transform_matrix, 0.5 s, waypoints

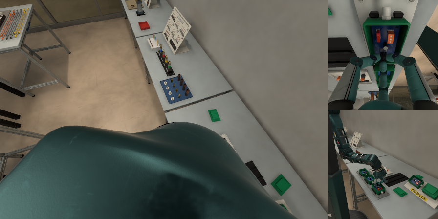R 27 -363 59, 20 24 -95, -28 94 18, 12, tips 0 -16 153, 14 8 152, -9 5 150. Base. Camera 85 26 859, 39 19 -90, 43 -90 0
matrix: -0.941 -0.275 0.198 0.027 -0.226 0.944 0.240 -0.363 -0.253 0.181 -0.950 0.059; gripper: 0.012; thumb: 0.000 -0.016 0.153; index: 0.014 0.008 0.152; middle: -0.009 0.005 0.150
base: 0.000 0.000 0.000

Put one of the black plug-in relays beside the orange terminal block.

matrix: -0.940 -0.279 0.195 0.027 -0.231 0.944 0.238 -0.362 -0.250 0.179 -0.952 0.056; gripper: 0.000; thumb: 0.000 -0.010 0.150; index: 0.009 0.001 0.149; middle: -0.010 0.005 0.150
